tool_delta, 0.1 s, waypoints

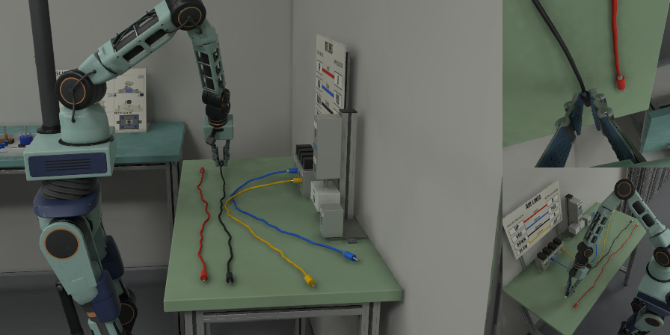R -109 558 1930, 1 87 50, -100 1 1, 14. Base. Camera 1469, 0 29 96, 100 1 0

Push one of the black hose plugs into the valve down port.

R489490460507500513493 B499500500
